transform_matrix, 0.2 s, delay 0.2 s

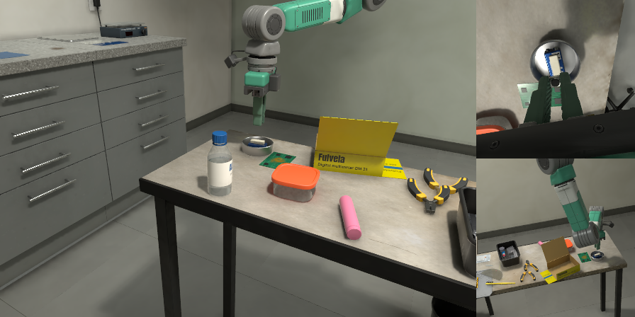R 285 -113 85, 0 -1 -100, -78 -63 0, 13. Base. Camera 782 582 362, -49 -77 -41, -85 53 2
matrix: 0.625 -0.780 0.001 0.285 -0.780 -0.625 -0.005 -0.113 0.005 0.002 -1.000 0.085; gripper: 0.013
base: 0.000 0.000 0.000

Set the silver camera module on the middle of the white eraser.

matrix: 0.649 -0.760 0.000 0.284 -0.760 -0.649 -0.005 -0.115 0.004 0.003 -1.000 0.056; gripper: 0.000
